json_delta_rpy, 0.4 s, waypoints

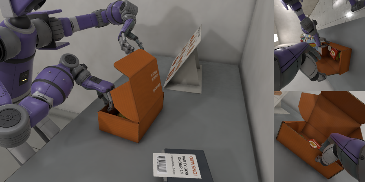R 477 -13 911, 30 1 -95, 95 3 30, 0, tips 15 39 124, 21 52 126, 2 50 125, -13 49 121. L 502 197 1080, 73 -29 -62, 44 89 11, 50, tips 15 -15 124, 21 -79 125, 4 -79 125, -13 -80 122. Base. Camera 794 -613 1336, -29 83 -47, 94 34 0

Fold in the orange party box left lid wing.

{"right": {"position": {"x": 0.4, "y": -0.4, "z": 18.5}, "rotation": {"roll": 0.0, "pitch": -0.1, "yaw": 0.0}, "grip": 0.02, "thumb": {"thumb_x": 0.0, "thumb_y": -3.0, "thumb_z": 0.4}, "index": {"index_x": 0.2, "index_y": 3.2, "index_z": 0.3}, "middle": {"middle_x": 0.0, "middle_y": 3.1, "middle_z": 0.2}, "ring": {"ring_x": -0.1, "ring_y": 3.6, "ring_z": 0.2}}, "left": {"position": {"x": 7.3, "y": -2.6, "z": -2.7}, "rotation": {"roll": 0.0, "pitch": 0.0, "yaw": -0.8}, "thumb": {"thumb_x": -0.1, "thumb_y": 0.3, "thumb_z": 0.1}, "index": {"index_x": 0.0, "index_y": -0.2, "index_z": 0.0}, "middle": {"middle_x": 0.0, "middle_y": -0.1, "middle_z": 0.0}, "ring": {"ring_x": 0.0, "ring_y": -0.2, "ring_z": 0.0}}}
